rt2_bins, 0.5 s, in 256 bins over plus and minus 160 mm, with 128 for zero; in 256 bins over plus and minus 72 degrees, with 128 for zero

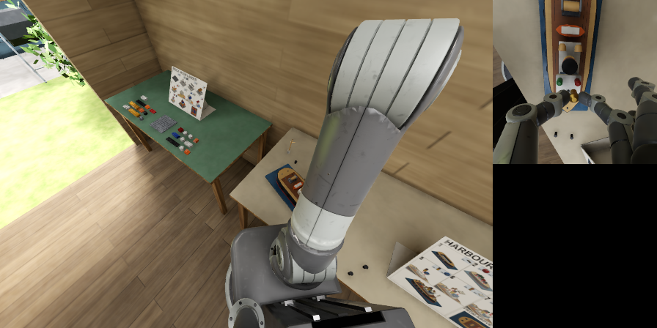R 318 -238 213, 4 -6 -100, 42 -91 7, 11, tips 0 -20 175, 30 95 176, 0 15 177, -30 106 171. Base. Camera 11 149 926, 57 -7 -82, -12 -99 0

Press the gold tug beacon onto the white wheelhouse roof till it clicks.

0 116 129 114 128 128 128 255 128 128 128 128 128 128 128 128 128 128 128 128 128 128 128
